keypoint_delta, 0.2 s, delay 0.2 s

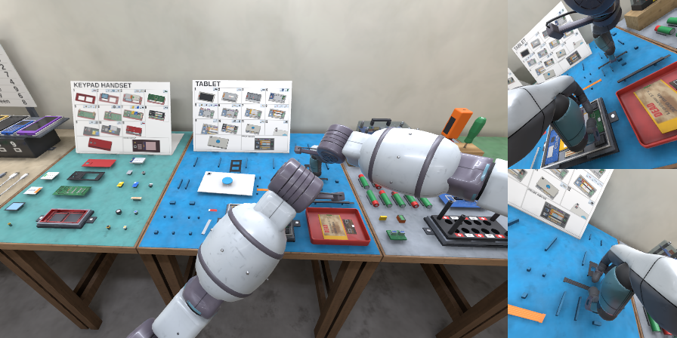R 217 540 671, -4 100 5, 19 -4 98, 3, tips 24 41 133, 27 75 135, 9 54 93. L 86 522 463, -3 100 1, 8 1 -100, 4, tips 24 -41 133, 27 -75 135, 9 -54 92. Base. Camera 555, 0 60 80, 100 0 0

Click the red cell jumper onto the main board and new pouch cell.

R500500500501500505499501496t500499500i500500500m500500500 L428491514500501507500501498t500499501i500500500m500500500 B500500500
